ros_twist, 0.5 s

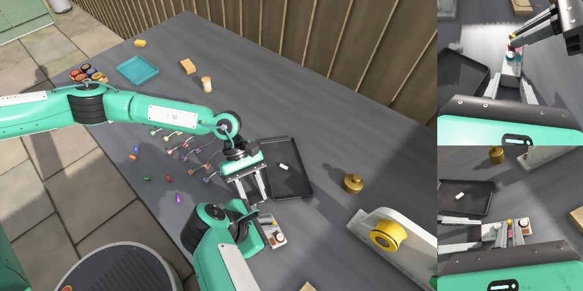R 539 -365 864, 63 -29 -72, -41 -91 0, 9. L 578 -288 837, -29 -67 -68, -91 41 -1, 39. Camera 349 -451 1457, 38 46 -80, 68 -73 -9

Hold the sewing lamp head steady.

right_twist: {linear: {x: 0.001, y: 0.000, z: -0.005}, angular: {x: 0.00, y: 0.01, z: 0.00}}
right_gripper: {position: 0.024}
left_twist: {linear: {x: 0.000, y: 0.000, z: 0.000}, angular: {x: 0.00, y: 0.00, z: 0.00}}
left_gripper: {position: 0.000}
